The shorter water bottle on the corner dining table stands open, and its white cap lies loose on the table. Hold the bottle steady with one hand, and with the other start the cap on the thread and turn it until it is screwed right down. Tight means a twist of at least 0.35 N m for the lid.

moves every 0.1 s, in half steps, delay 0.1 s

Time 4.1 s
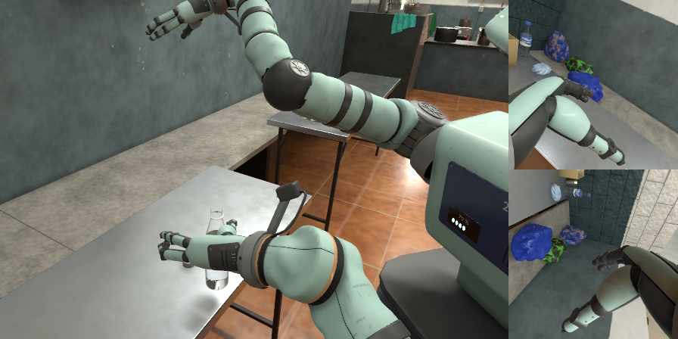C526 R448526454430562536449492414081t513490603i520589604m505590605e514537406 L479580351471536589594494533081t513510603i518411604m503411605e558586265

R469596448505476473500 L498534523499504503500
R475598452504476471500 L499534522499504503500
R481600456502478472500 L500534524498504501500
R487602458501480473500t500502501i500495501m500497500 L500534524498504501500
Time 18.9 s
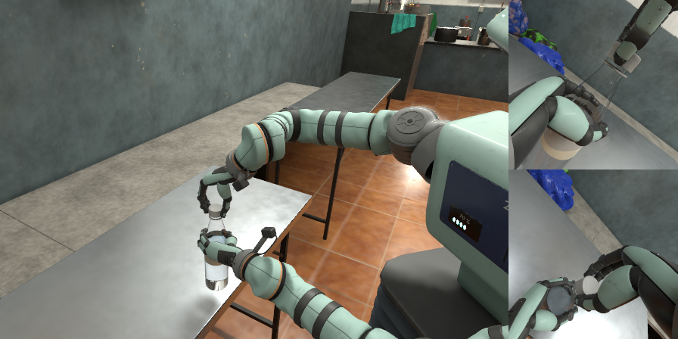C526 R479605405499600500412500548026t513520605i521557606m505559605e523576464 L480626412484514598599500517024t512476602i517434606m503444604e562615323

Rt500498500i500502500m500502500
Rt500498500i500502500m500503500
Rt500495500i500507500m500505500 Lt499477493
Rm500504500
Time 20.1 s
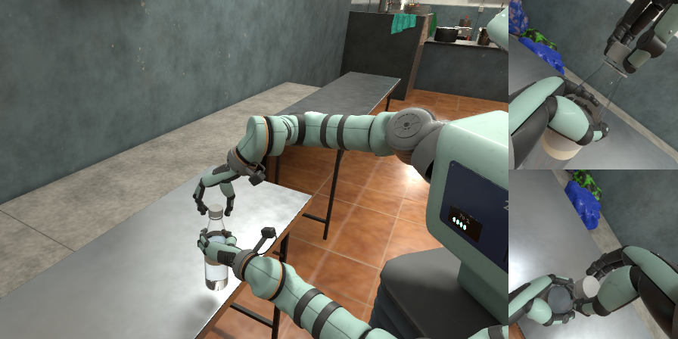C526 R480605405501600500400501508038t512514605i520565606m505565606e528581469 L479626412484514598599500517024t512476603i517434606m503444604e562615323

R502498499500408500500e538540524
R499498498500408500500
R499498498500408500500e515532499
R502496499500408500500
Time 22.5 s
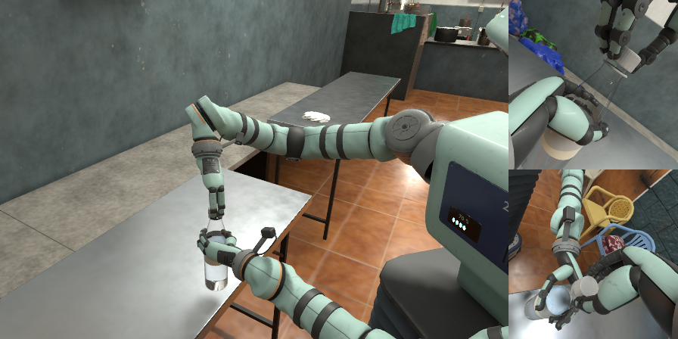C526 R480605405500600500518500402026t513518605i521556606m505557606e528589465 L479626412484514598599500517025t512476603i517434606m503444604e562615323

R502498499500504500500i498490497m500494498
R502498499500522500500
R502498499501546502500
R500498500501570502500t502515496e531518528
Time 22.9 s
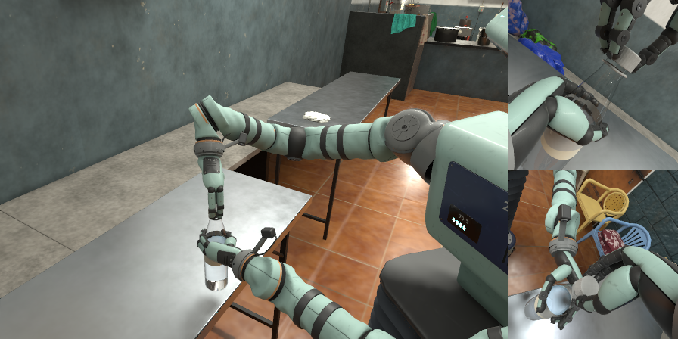C526 R480605405500600500500500400024t511519605i520556606m505557605e530590467 L479626412484514598599500517025t513476603i517434606m503444604e562615323

R500498500500584500500
R502498499498590501500e531504529
R502498499498590501500
R502498499500590500500t504515497e510484517
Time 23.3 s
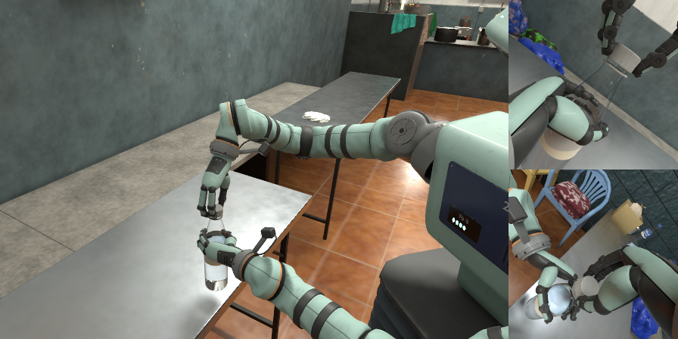C526 R480605405500600500444500417024t511519604i520556606m505557605e536592473 L479626412484515598599500516025t512476603i517434606m503444604e562615323

R502498499500590500500
R502498499501590502500e483470497
R502498499500592500500
R502498499500592500500
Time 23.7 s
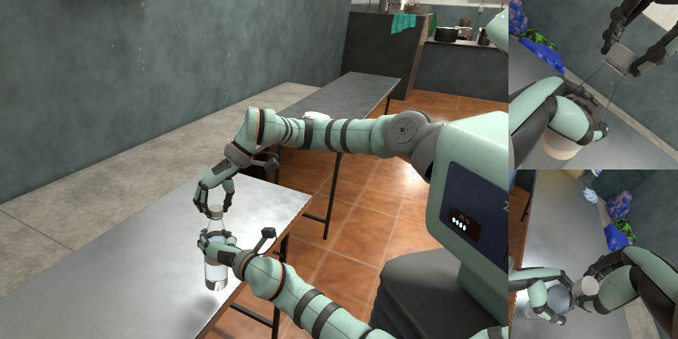C526 R480606405500600500404500472024t512520605i520556606m505557605e536586475 L479626412484514598599500517025t512476603i517434606m503444604e562615323

R502498499502590499500
R502496499502584499500
R502496499503572501500
R502496499503542501500
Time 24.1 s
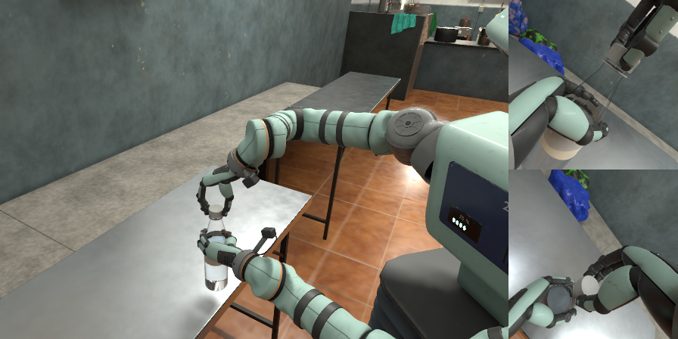C526 R480606405500600499407500537024t511520605i520556606m505558605e526576468 L479626412483514598599500517025t512476603i517434606m503444604e562615323

R503496501502514499500t506514496m500493497
hold
hold
R502496499t505511498i498492498m500494498
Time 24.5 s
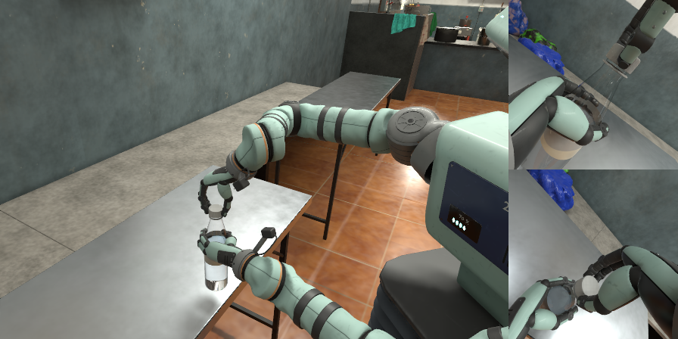C526 R480606405499600500412500547024t511520604i521556606m505558605e523572465 L479626412484515598599500516024t512476603i517434606m503444604e562615323

Rt501504500i499497500m500498500
Rt500499500i500501500m500501500
Rt500499500i500501500m500501500
Rt500498500i500502500m500502500
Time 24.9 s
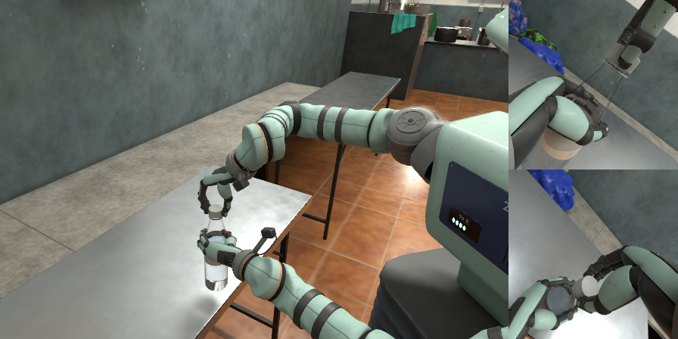C526 R480606405500600500412500547027t510519605i521557606m506559606e523572465 L479626412484514598599500516025t512476603i517434606m503444604e562615323

Rt500498500i500502500m500502500
Rt501495500i499507499m500505500
Rt502496500i499509499
Ri499506499
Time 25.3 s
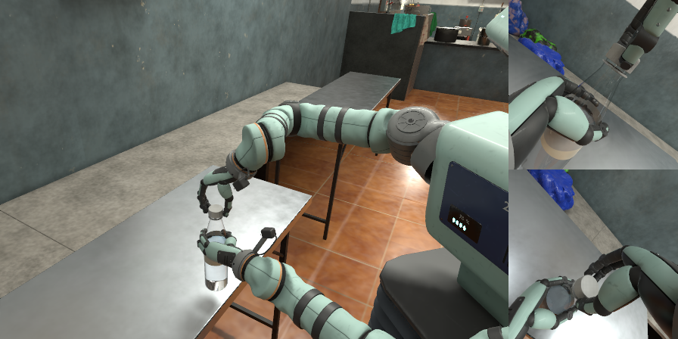C526 R480605405500600500412500547034t510516605i521562606m506563606e523572465 L479626412484514598599500516025t512476603i517434606m503444604e562615323

Ri500502500
R502498499500496500500t501500500i500499500
R501498497500478500500e511532510
R501498497500454500500i500499500
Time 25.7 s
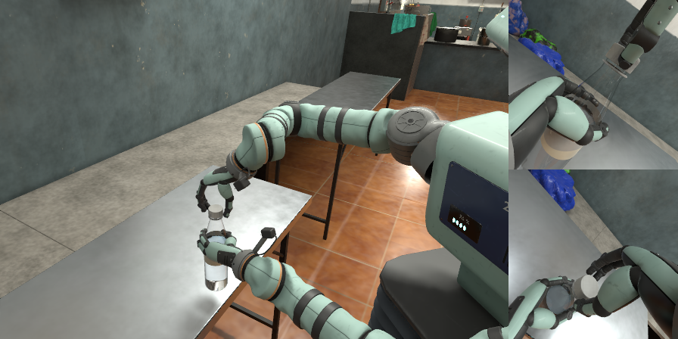C526 R480605405500600500409500541038t512514605i520565606m506565606e524574466 L479626412484514598599500516025t512476603i517434606m503444604e562615323

R502498499500432500500
R502498499500416500500
R502498499500410500500e546548532
R500496500500408500500
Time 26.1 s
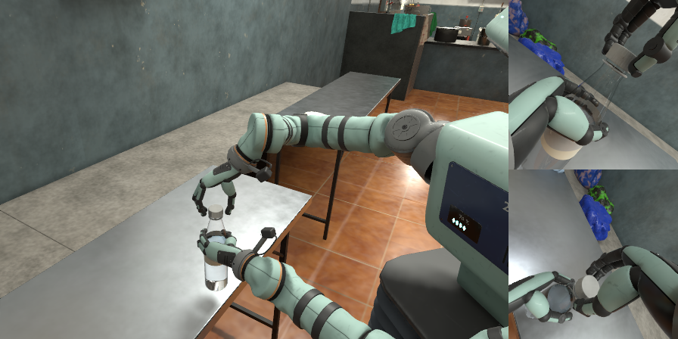C526 R480606405501600500400501491038t512514605i520565606m506565606e531582472 L479626412484515598599500517025t512476603i517434606m503444604e562615323

R500496500500408500500e528536513
R502498499501408502500
R502498499501408502500e501526488
R500498500500408500500
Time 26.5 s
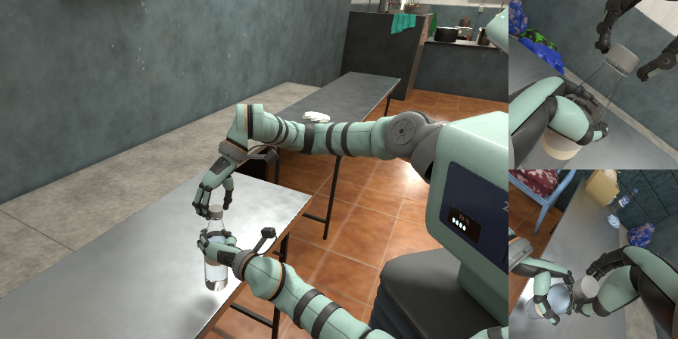C526 R480605405500600500430500428038t512514605i520565606m506565606e537590475 L479626412484515598599500516025t512476603i517434606m503444604e562615323

R501498497500408500500
R501496497500410500500e465500463
R500496500500416500500
R502498499500428500500
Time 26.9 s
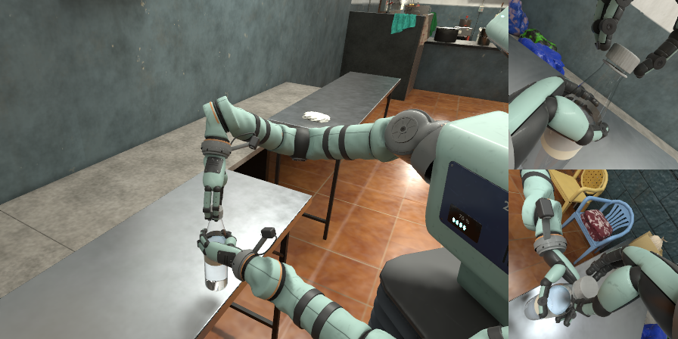C526 R480605405500600499492499400038t512514605i520565606m506565606e532592469 L479626412484515598599500517025t512476603i517434606m503444604e562615323

R502498499503458501500
hold
R502496499
R502496499500500500500
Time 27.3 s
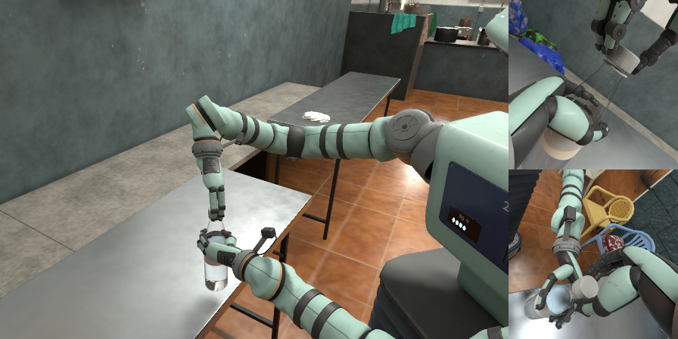C526 R480605405500600500519500402038t512514605i520565606m506565606e528589465 L479626412484514598599500517025t512476603i517434606m503444604e562615323

hold
Ri500499500m500499500 Lt501476492m502515494
R501500497t501506499i500497499m500497499
R501502497t500502500i500497500m500497500
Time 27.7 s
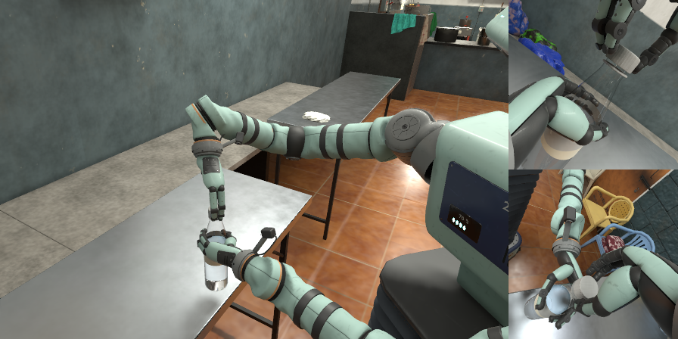C526 R480605405500600500519500402038t512514605i520564606m506565606e528589465 L479627412484515598599500517025t513476603i517434606m504444604e562615323

Rt500505500i500495500m500495500 Lm500514495
Rt500503500m500495500
Rt500504500i500495500m500495500
Rt500499500i500495500m500495500
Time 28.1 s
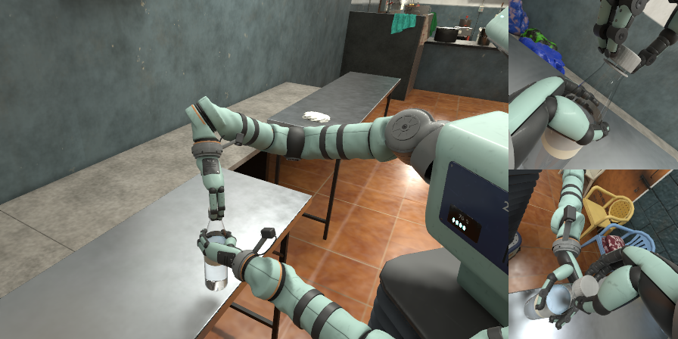C526 R480606405500600500519500402029t513518604i520559605m506559605e528589465 L479627412484515598599500517025t514476603i517434606m505444604e562615323

Ri500495500m500495500
Rt501506499i500497499m500497499
Rt502520495i499493498m499493497
Rt503531489i498488495m499488494
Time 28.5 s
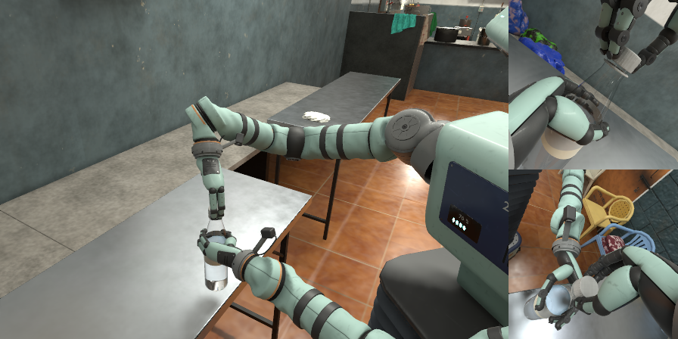C526 R480606405500600500519500402026t513517604i520556605m506556606e528589465 L479627412484515598599500517025t514476603i517434606m505444604e562615323

Rt503532487i498486495m499486493
R502496499500502500500t503532488i498485495m500485494
R501496497500510500500
R501496497500520500500t504531488i497485495
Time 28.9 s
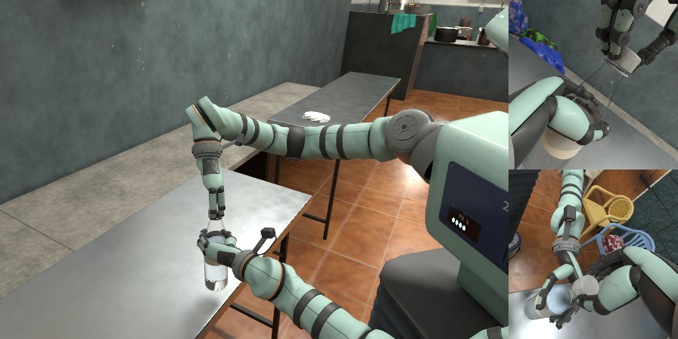C526 R479606405500600500515500401023t512520604i521556605m506556605e528590465 L479627412484515598599500517025t514476603i517434606m505444604e562615323

R504496498500532500500m499485493
R504496498500540500500e518514514
R502498499500544500500
R499498498500544500500t509531488m498484493
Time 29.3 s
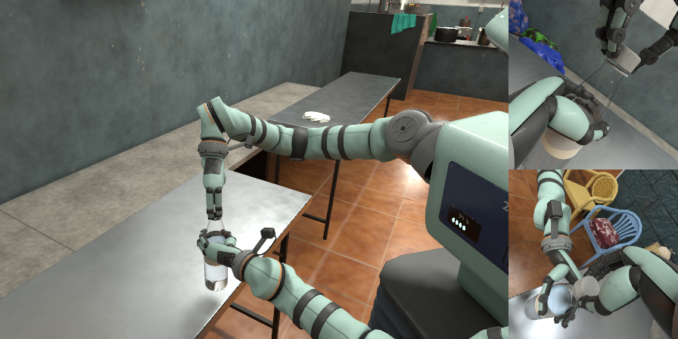C526 R480606405500600500492500400023t508521604i520555605m506557605e531591468 L479627412484515598599500516024t514476603i517434606m505444604e562615322

R500496500500542500500
R500496500500540500500t513531488m498483493
R500496500500538500500 Lt499479493i500509500
R502496499500534500500
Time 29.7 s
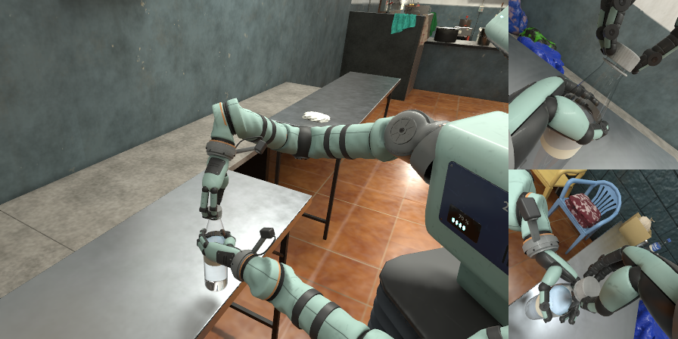C526 R480606405500600500462500408023t505521604i520555605m505557605e535592472 L479627412485515598599500516023t514475602i517433606m505445604e562614322

R502496499501530502500t515531487e507504506
R502496499501526502500
R500496500500520500500
R500496500500516500500t517531487i497485495
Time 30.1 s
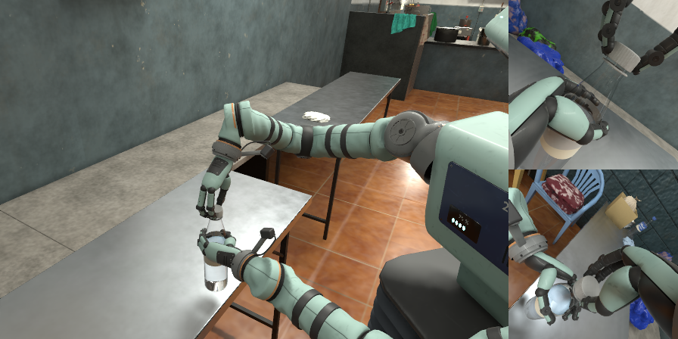C526 R480606405500600500444500417021t505522603i521555605m504556605e536592473 L479627412485515598599500516023t514475602i518433607m505446604e561615322

hold
Rt518531487
hold
Rt519531487i496484494
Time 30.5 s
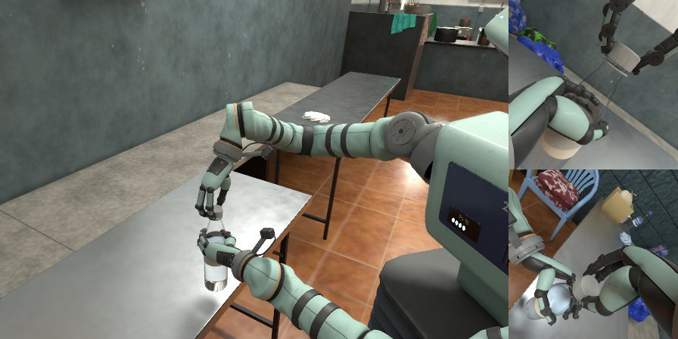C526 R479606405500600500440500420021t505522603i522555605m504556605e537591474 L479627412485515598599500515023t514475602i518433607m505446604e561614322

hold
hold
R503496501t520531486
hold
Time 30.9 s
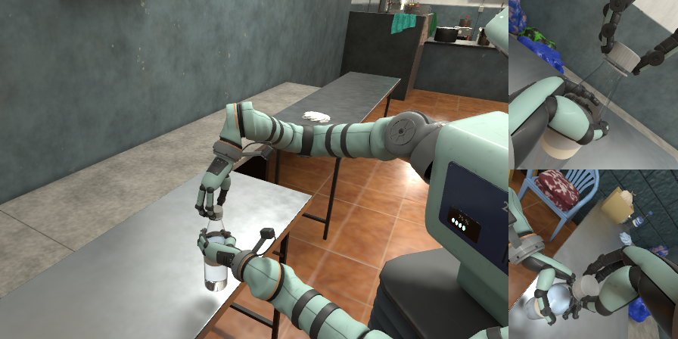C526 R479606405500600500440500420021t506522604i522555605m504556605e537591474 L479627412485515598599500515023t514475602i518433607m505446604e561614322

Lt500478493m499512496
hold
hold
R502496499500510500500i495483494
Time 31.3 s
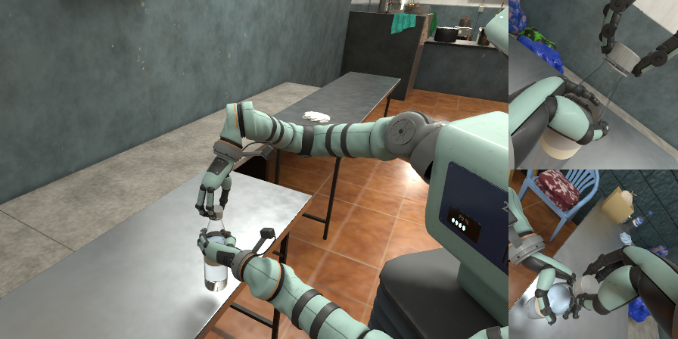C526 R480606405500600500440500420022t513521604i522555605m504556605e537591474 L479627412485515598599500515023t514475603i518434607m505446604e561614322

R502496499500514500500
R502496499500514500500
R500496500500514500500
hold
